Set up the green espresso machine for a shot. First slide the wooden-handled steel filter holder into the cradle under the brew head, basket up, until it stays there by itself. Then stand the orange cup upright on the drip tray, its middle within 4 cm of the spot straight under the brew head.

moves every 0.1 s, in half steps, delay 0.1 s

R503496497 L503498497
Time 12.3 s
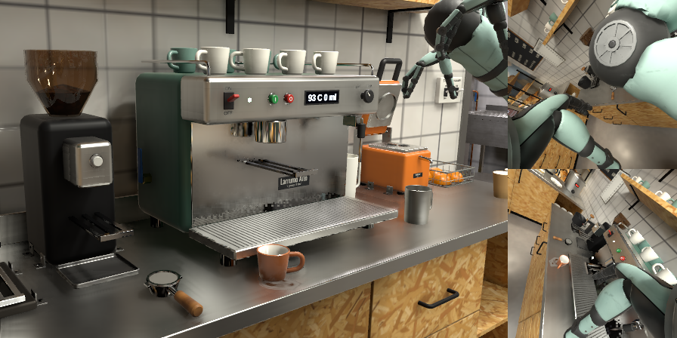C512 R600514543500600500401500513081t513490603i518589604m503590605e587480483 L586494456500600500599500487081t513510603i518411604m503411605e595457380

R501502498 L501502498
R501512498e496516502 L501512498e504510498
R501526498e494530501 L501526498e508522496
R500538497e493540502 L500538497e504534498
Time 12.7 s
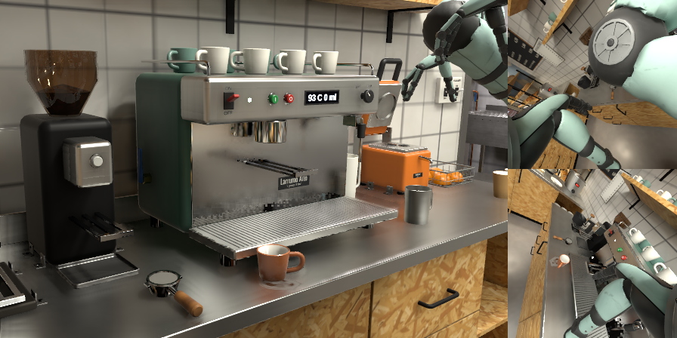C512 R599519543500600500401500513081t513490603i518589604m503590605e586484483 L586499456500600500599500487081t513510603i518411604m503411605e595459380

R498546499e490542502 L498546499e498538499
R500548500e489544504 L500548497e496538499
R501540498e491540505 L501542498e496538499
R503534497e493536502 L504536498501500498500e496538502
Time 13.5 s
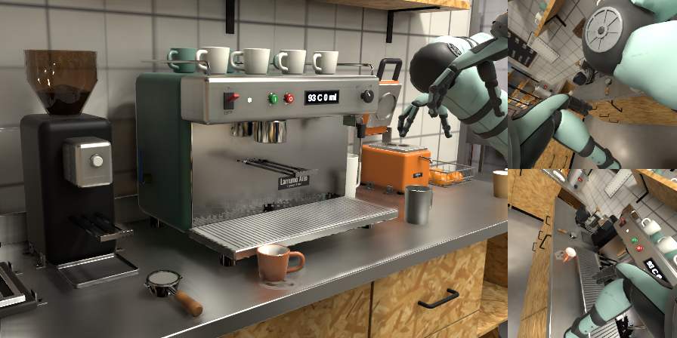C512 R599539544501600500401501513081t513490603i518589604m503590605e582501485 L585519456501600500599499487081t513510603i518411604m503411605e593477380

R501536498e493532505 L501536498e493538502
R504532498e495530503 L504532498e496538502
R505528497e496530505 L507530498e496538502
R505522497499500502500e497526503 L508522496e499536502
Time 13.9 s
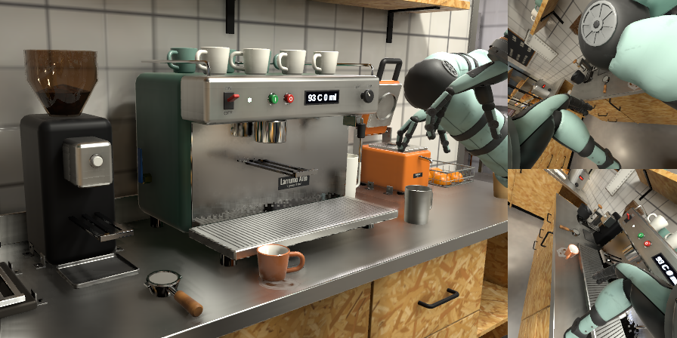C512 R599547543501600500401501513081t513490603i518589604m503590605e581508486 L585527457501600500599499487081t513510603i518411604m503411605e592485380

R507510498e500514503 L508508496e503522500
L505500497500500503500
hold
L504498498500500500500
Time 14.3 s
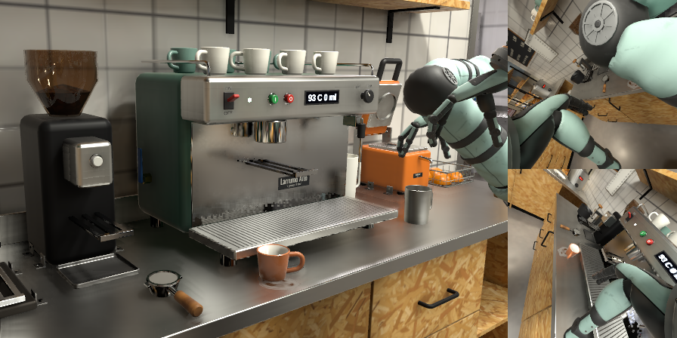C512 R600547544500600500401500513081t513490603i518589604m503590605e581509486 L586527456500600500599501487081t513510603i518411604m503411605e593487380

hold
hold
R497494503505500494500t500505501i500495501m500494500
R496488507511502483500t500511501i500489501m500489500
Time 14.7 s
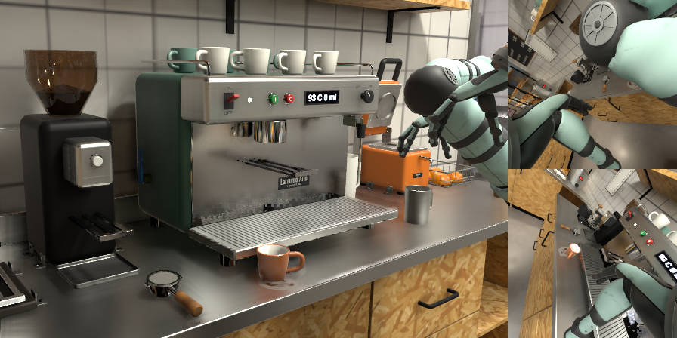C512 R600547544502600501401502513081t513491604i518588605m503588605e580510486 L586527456500600500599500487081t513510603i518411604m503411605e593488380

R494482513519502471500t500511501i500488501m500488500
R489478519525502461500t500512500i500489500m500488500
R481474523531502450500t500511500i500489500m500488500
R474472522535500443500t500511500i500489500m500488500
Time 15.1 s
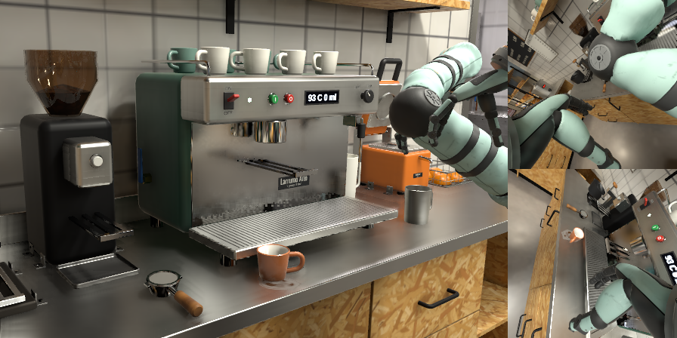C512 R597542550537590522407533518051t513507605i518570606m503571605e572523485 L586527456500600500599500487081t513510603i518411604m503411605e593488380

R466476519536498439500t500512500i500489500m500489500
R459480515537498437500t500508499i500496499m500498499
R451484509534496437500t500499500i500498500m500499500
R448490503531494438500t500502500i500498500m500498500
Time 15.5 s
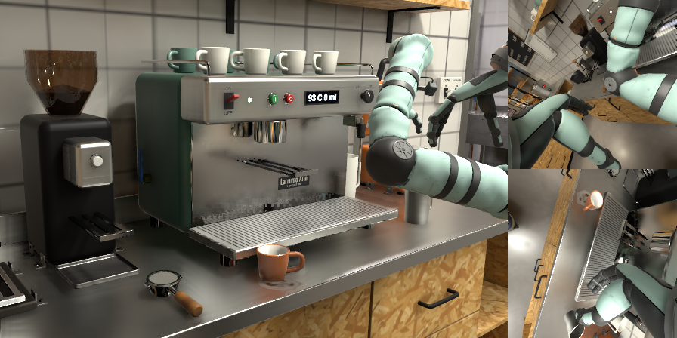C512 R588537554572554543432567530038t513514604i518564605m503565605e564547485 L586527456500600500599500487081t513510603i518411604m503411605e593488380

R443494500531492438500t501509499i500493499m500496500
R441496495531490438500t500501500i500498500m500498500
R438500493530490436500t500505499i500496499m500498499
R437502492530488436500t499498500i500503500m500499500
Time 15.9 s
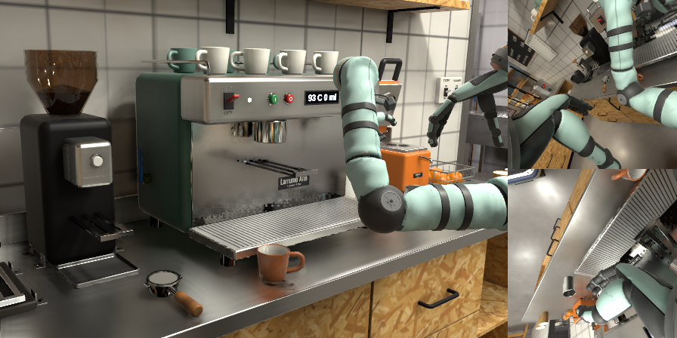C512 R576535553583509555463583542030t513518604i518559605m503562605e564568485 L586527456500600500599500487081t513510603i518411604m503411605e593487380

R436502489528488435500
R438502487528488435500i500503501m500500501e517584520
R436500483530488436500e520582535
R433498481528488435500e523574548
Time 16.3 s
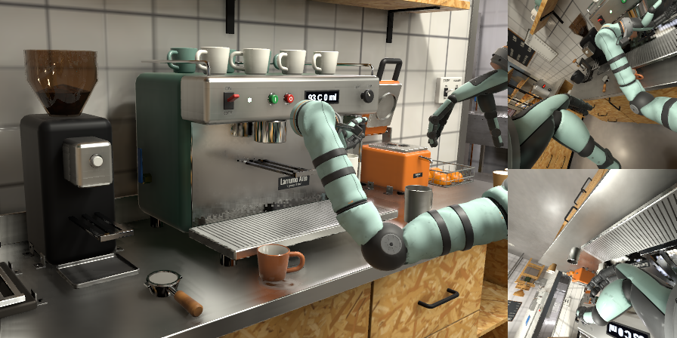C512 R558534550565451558504579561031t512518604i518562606m503561606e567587489 L586527456500600500599500487081t513510603i518411604m503411605e593488380

R430494478528488435500e525564560
R430490475530488436500e526554566
R428488471531490438500e522540552
R425486469533490436500
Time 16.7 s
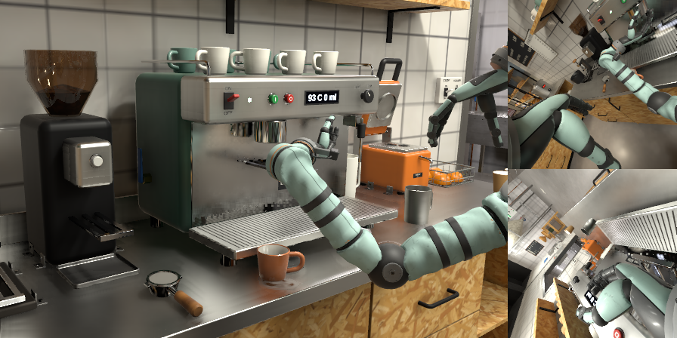C512 R542532545533419549529558576031t512518604i518562606m503561606e573599501 L586527456500600500599500487081t513510603i518411604m503411605e593488380

R421482463534492437500 L503498497
R420482459534492440500
R421480455535492443500
R422480453535494443500
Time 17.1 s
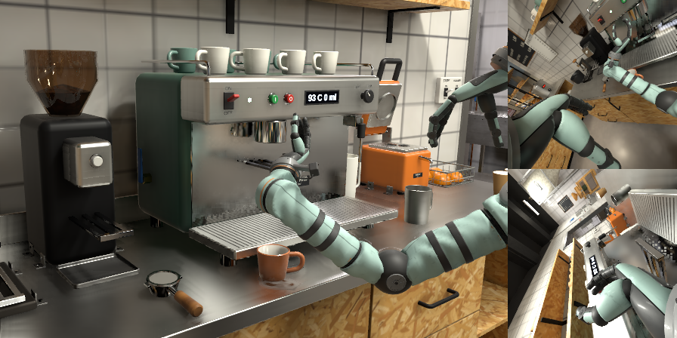C512 R520528534483404523543514589031t512518604i518562606m503561606e576603506 L586527456500600500599500487081t513510603i518411604m503411605e593488380

R423482452536496444500
R423484449538496445500
R424486447540496445500
R427490444544496448500
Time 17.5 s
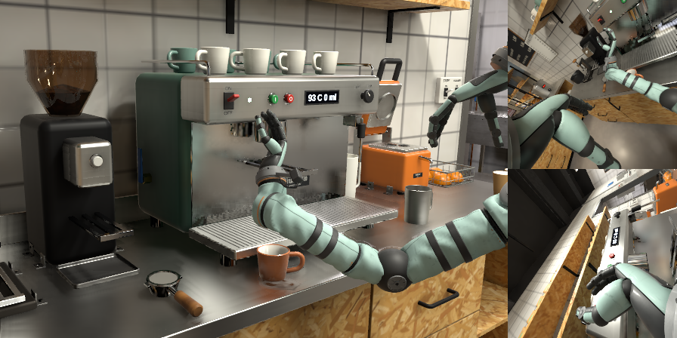C512 R500527522444417496538470588031t512518604i518562606m503561606e577604511 L586527456500600500599500487081t513510603i518411604m503411605e593488380

R428494443545498449500
R429496441546500447500
R432500444549502447500
R439504449552504450500
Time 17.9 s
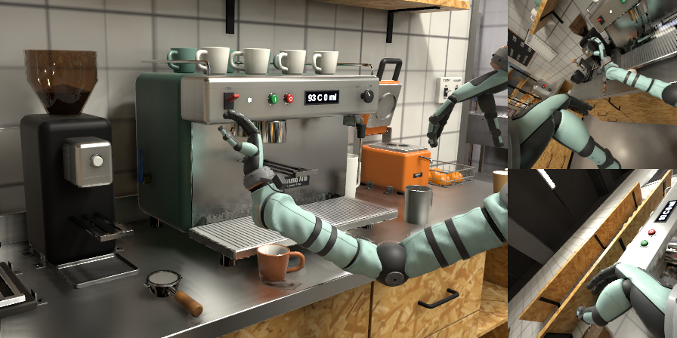C512 R484529510420446475522435572031t512518604i518562606m503561606e577602515 L586527456500600500599500487081t513510603i518411604m503411605e593488380

R445510454554506451500
R450514461554508451500
R459516468555508452500
R466518475556508455500
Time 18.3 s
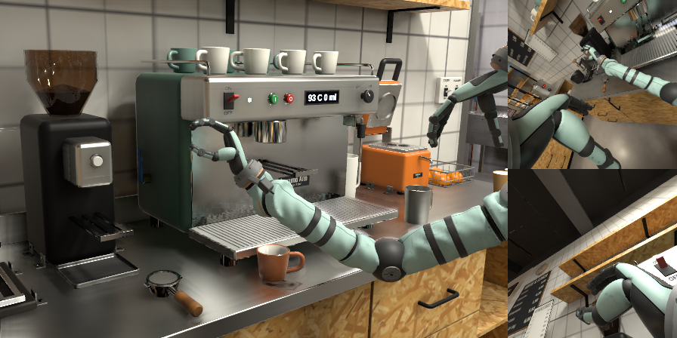C512 R471536501406491467495408539031t512518604i518562606m503561606e575600511 L586527456500600500599500487081t513510603i518411604m503411605e593488380

R473524485556510455500
R480530496556512455500e484476479
R487532510557514456500e488472527
R495532519557514456500e491470536
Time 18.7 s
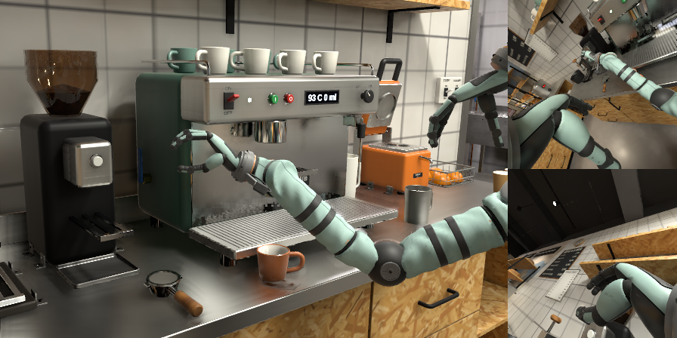C512 R465547501410540484460408495031t512518604i518562606m503561606e572596506 L586527456500600500599500487081t513510603i518411604m503411605e593488380

R501540514557512456500
R506548499556506458500
R508560481556500455500
R509572464556496455500
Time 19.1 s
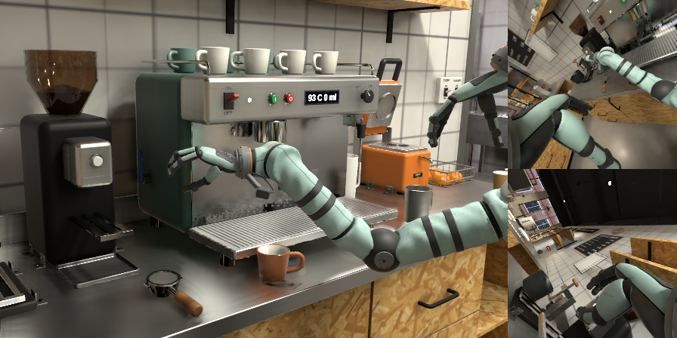C512 R467562500428568512433436462031t512518604i518562606m503561606e570592510 L586527456500600500599500487081t513510603i518411604m503411605e593488380

R510578454554492454500
R511582449552490453500
R510584454549492457500
R506584461543492461500
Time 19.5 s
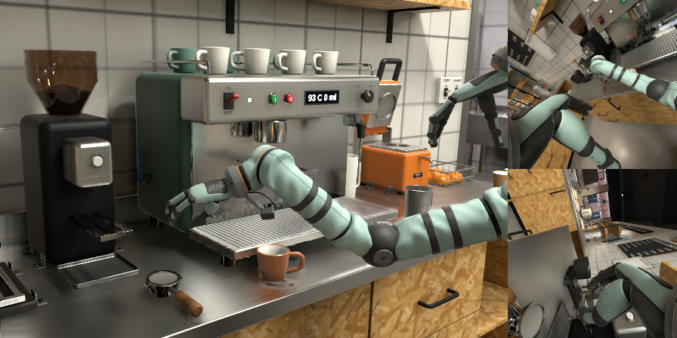C512 R469582491452579537422481441031t512518604i518562606m503561606e568588505 L586527456500600500599500487081t513510603i518411604m503411605e593488380

R501574474533494470500
R499564486522496480500
R497546497512498489500
R497528503
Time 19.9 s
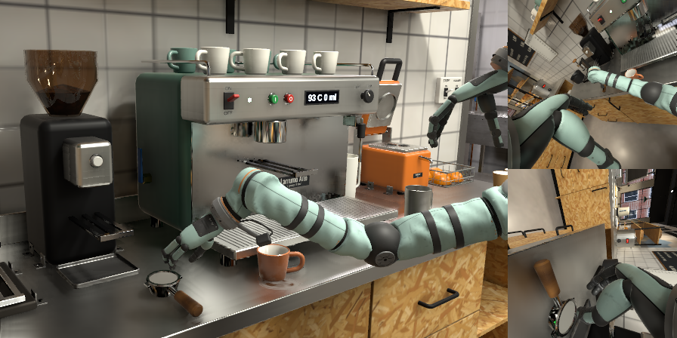C512 R468595489461579548422500437031t512518604i518562606m503561606e567586501 L586527456500600500599500487081t513510603i518411604m503411605e593488380

R500512503
hold
hold
hold
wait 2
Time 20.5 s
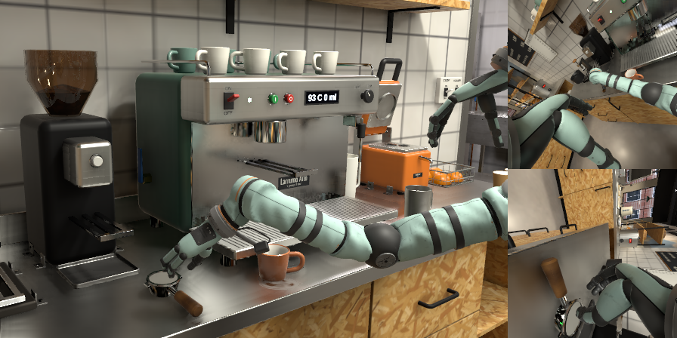C512 R468597490461579548422500437031t512518604i518562606m503561606e567587502 L586527456500600500599500487081t513510603i518411604m503411605e593488380

R504492498
hold
hold
hold
R500502503
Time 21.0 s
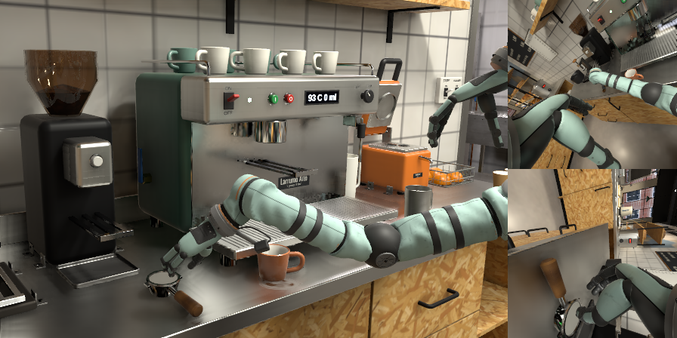C512 R468596489461579548422500437031t512518604i518562606m503561606e567587501 L586527456500600500599500487081t513510603i518411604m503411605e593488380

R498512506
R494526511
R491536514
R488540514
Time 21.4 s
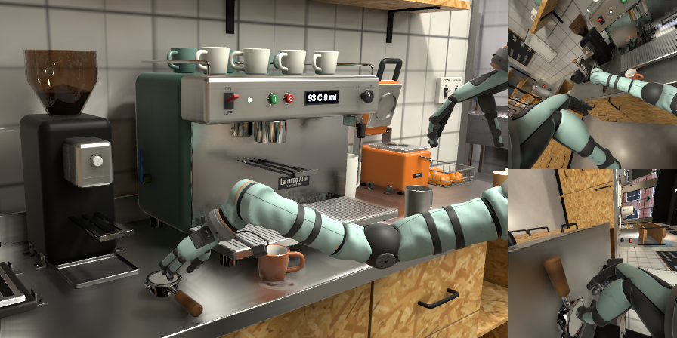C512 R466602492461579548422500437031t512518604i518562606m503561606e568588502 L586527456500600500599500487081t513510603i518411604m503411605e593488380

R488540514500502500500
R494532511
R496524507
R499514504
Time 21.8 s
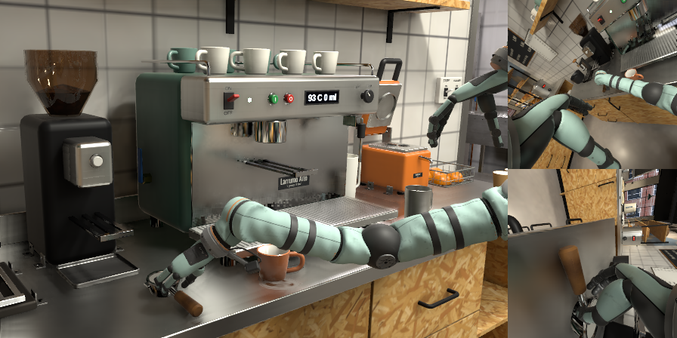C512 R464610494462579548421500438031t512518604i518562606m503561606e568588502 L586527456500600500599500487081t513510603i518411604m503411605e593488380

R502506501
hold
hold
hold
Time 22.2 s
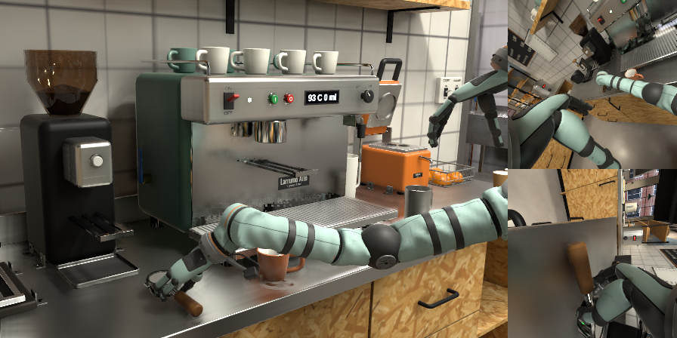C512 R463612495462579548422500438031t512518604i518562606m503561606e568588502 L586527456500600500599500487081t513510603i518411604m503411605e593488380

Rt500504501i500494500m500494500
hold
Rt500505500i500494499m500494499
Rt500506500i500494500m500494500
Rt500505500i500495500m500495500
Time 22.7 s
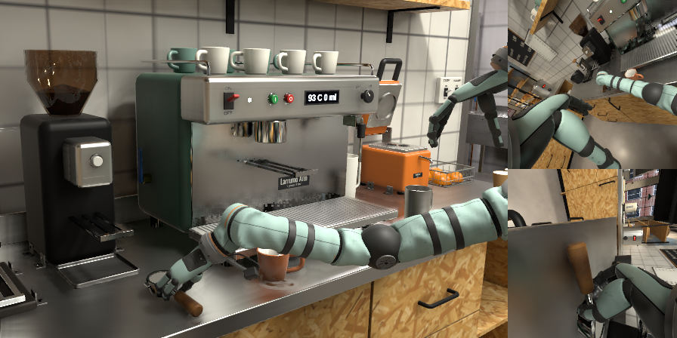C512 R463612495462579548422500438017t512524605i518554605m504553605e568588502 L586527456500600500599500487081t513510603i518411604m503411605e593488380

Rt500504500i500495500m500495500
Rt500505500i500494500m500494500
Rt500505500i500494500m500494500
Rt500506500i500494500m500500499
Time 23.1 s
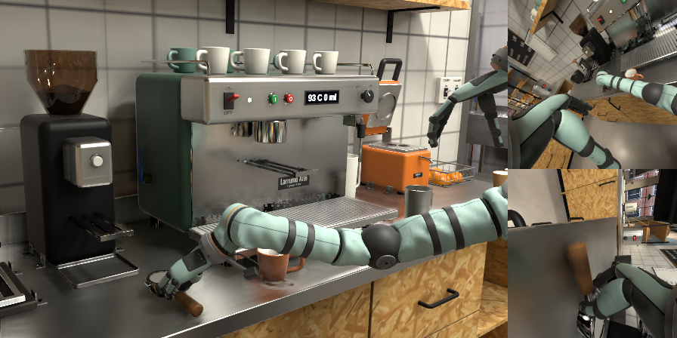C512 R463611495462579548422500438009t513527605i518547606m503549607e568588502 L586527456500600500599500487081t513510603i518411604m503411605e593488380

Rt500501500i500494500
Rt501512496i499493497m500494497
Rt502523490i499486493m500489496
Rt503528487i499486492m501488496
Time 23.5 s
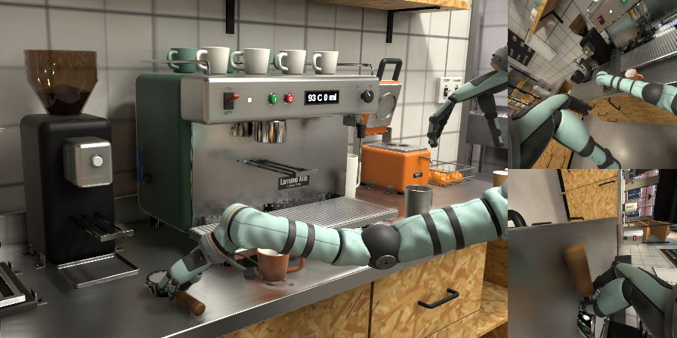C512 R463612495462579548422500438004t513529605i518543605m503548605e568588502 L586527456500600500599500487081t513510603i518411604m503411605e593488380

Rt503526488m501489496
R504488498
R505480497t503526488i496490495
R507466495t503528487i496490495m499488495
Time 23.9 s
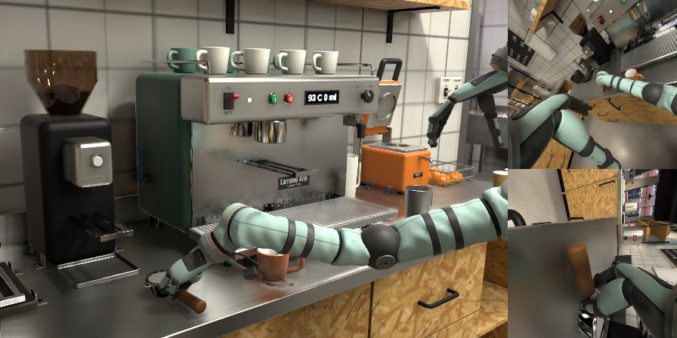C512 R463611495462579548422500438003t513530604i519542604m505548606e568588502 L586527456500600500599500487081t513510603i518411604m503411605e593488380

R508452494t504528486i497488494
R517436496t503526487i500487494m500488494
R526428503t502526487
R538428514
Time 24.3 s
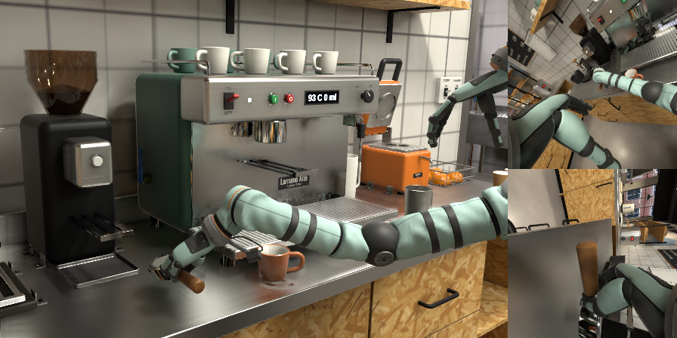C512 R467597495462579548422500438000t515532604i518542604m502546605e567587504 L586527456500600500599500487081t513510603i518411604m503411605e593488380

R552430525
R564432535
R572434542
R575438544
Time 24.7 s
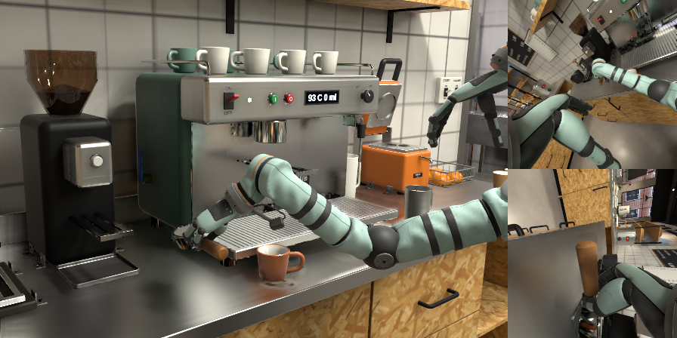C512 R481583503461579548422499438000t515532604i518541604m502546604e570592509 L586527456500600500599500487081t513510603i518411604m503411605e593488380

R575438544t500526487
R575436544501502498500
R575436544
R575436544
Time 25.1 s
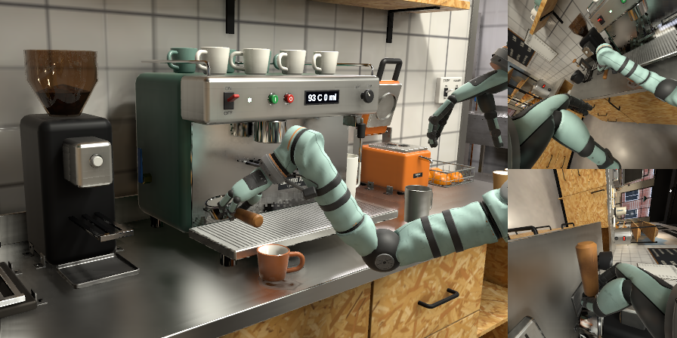C512 R496572512461579548422499438000t514532604i518541604m502546605e572594513 L586527456500600500599500487081t513510603i518411604m503411605e593488380

R575436544e493486496
R575436544e489480488
R575438544e489474504
R574442546501502498500e507470566
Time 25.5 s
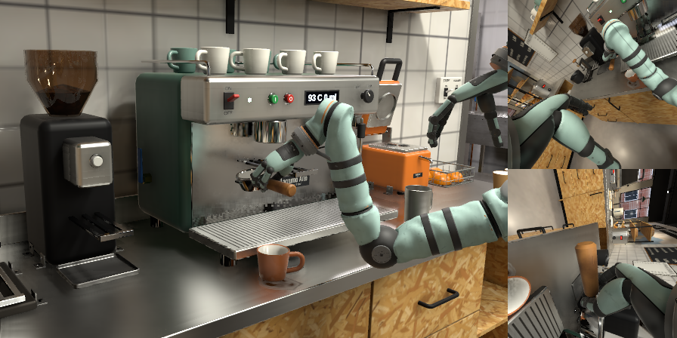C512 R512559522461579548422499438000t513532604i518541604m502546605e570590513 L586527456500600500599500487081t513510603i518411604m503411605e593488380

R574448551e541464638
R579462558e572460664
R584476565e588464644
R577484561e588474610
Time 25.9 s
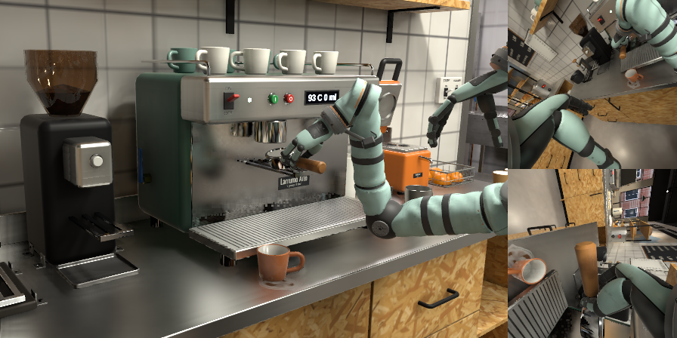C512 R528552535462578549421500439000t513533604i518541604m502546605e585582544 L586527457500600500599500487081t513510603i518411604m503411605e593488380

R566488552e583480582
R550490539e568486559
R534492525t500526487e552488541
R520494514e532492524
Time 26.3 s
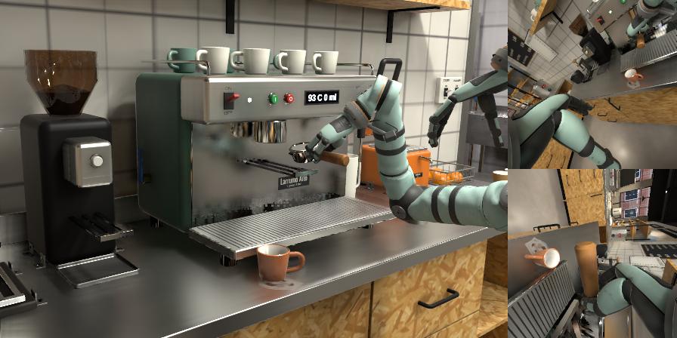C512 R539551545462579549421500438000t513533604i518541604m502546605e600578559 L586527456500600500599500487081t513510603i518411604m503411605e593488380

R509494505e514496509
hold
hold
hold
hold
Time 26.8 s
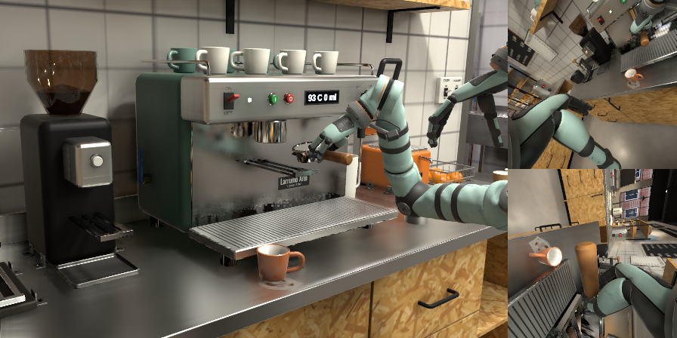C512 R540551546462579548421500439000t513533604i518541604m502546605e602578560 L586527456500600500599500487081t513510603i518411604m503411605e593488380

hold
R504494495
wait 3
R499496502496500505500
R494502508491500508500
R484510516484500510500
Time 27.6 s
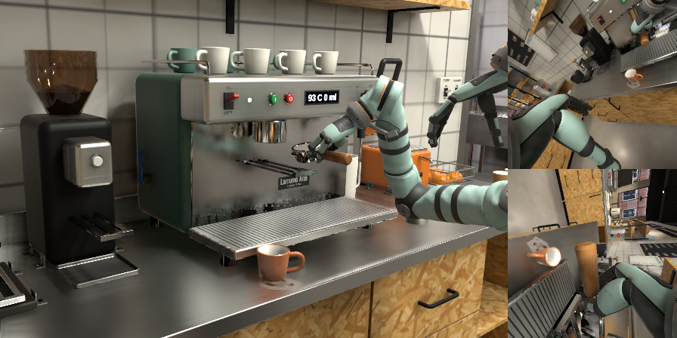C512 R539552547459580544421493439000t513533604i518541604m502546605e601581558 L586527456500600500599500487081t513510603i518411604m503411605e593488380

R477512525480502512500
R473510532483502512500
R472506537488500508500e465528463
R471500538495500503500
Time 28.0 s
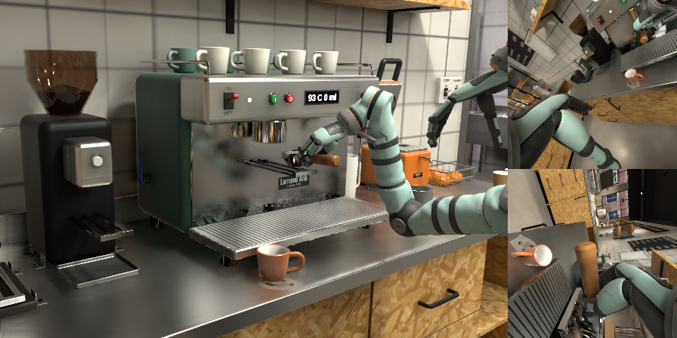C512 R533555554454582534422481440000t513533604i518541604m502546605e595589551 L586527457500600500599500487081t513510603i518411604m503411605e593488380

R470496540
R470494540502502501500
R470496540t500526486i499488494m502488494
R472496537
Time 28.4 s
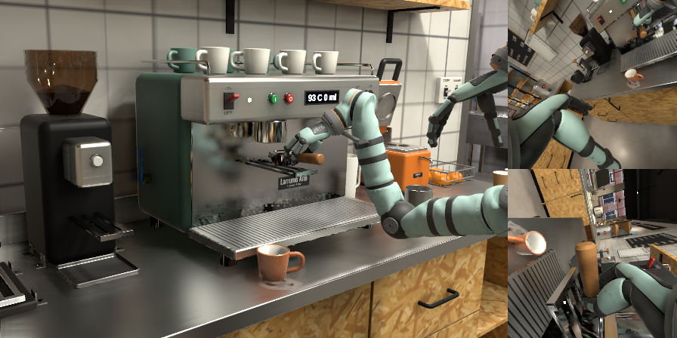C512 R525556564454582533422480441000t512533603i517541604m502546605e590587548 L586527456500600500599500487081t513510603i518411604m503411605e593488380

R477496530e477486484
R485496521
R490496512t503522489i502487494m501492496
R495496506
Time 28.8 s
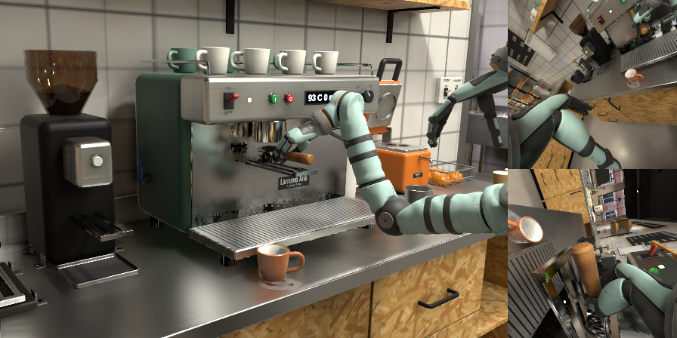C512 R520557571454582534422480441000t509536602i516541604m505543604e587585546 L586527456500600500599500487081t513510603i518411604m503411605e593488380

R499496502
R501494498
Rt503522489
hold
hold
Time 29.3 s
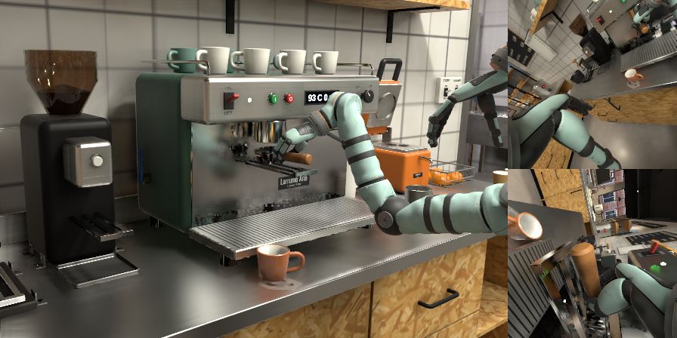C512 R519558571454582534422480441000t510536602i517541604m506544605e586584545 L586527456500600500599500487081t513510603i518411604m503411605e593488380

R504496498t502511495i500493497m499496498
Rt500500499i500499500m500499500
Rt500499500i500501500m500501500
Rt500499500i500502500m501502500
Rt499500500i500502500m500502500
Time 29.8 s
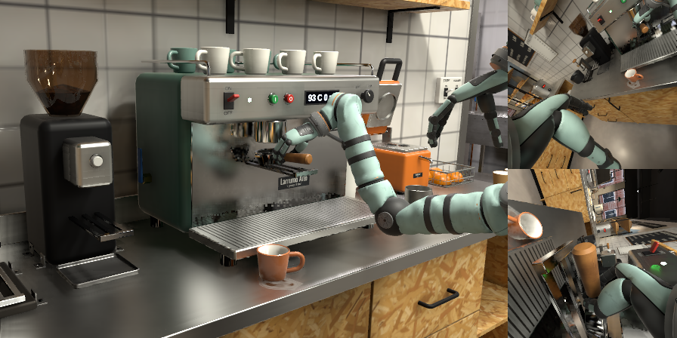C512 R519558571454582534422480441000t510533603i517543604m506546606e586585546 L586527457500600500599500487081t513510603i518411604m503411605e593488380

Rt499499499i500503500m500502499
Rt500491501i500511501m500510500
Rt502482501i500517501m499517499
Rt503480501i501516501m498516498
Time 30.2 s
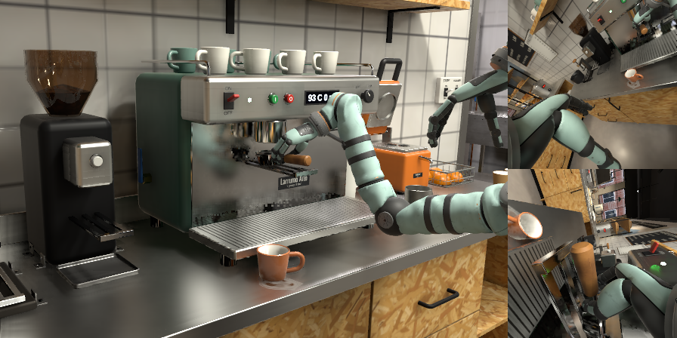C512 R519558571454582534422480441012t510527603i517549604m506553606e586585546 L586527456500600500599500487081t513510603i518411604m503411605e593488380

Rt502489500m497509499
Rt501498500m498501500
Ri500502500
R504492495t500497501i500506500m500503501
